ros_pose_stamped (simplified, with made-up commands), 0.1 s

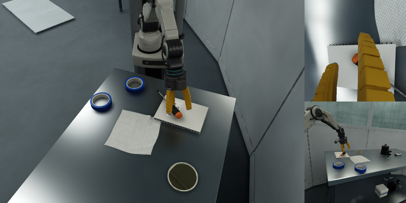R 631 136 842, 40 9 -91, -15 -97 -17, 73. Camera 1259 60 1560, -68 -3 -73, -3 100 -1
pose: {position: {x: 0.6306, y: 0.1361, z: 0.8420}, orientation: {x: -0.973, y: 0.091, z: -0.200, w: 0.067}}
gripper: {position: 0.0733}

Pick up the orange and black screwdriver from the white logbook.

pose: {position: {x: 0.6264, y: 0.1338, z: 0.8388}, orientation: {x: -0.988, y: -0.009, z: -0.148, w: 0.035}}
gripper: {position: 0.0725}
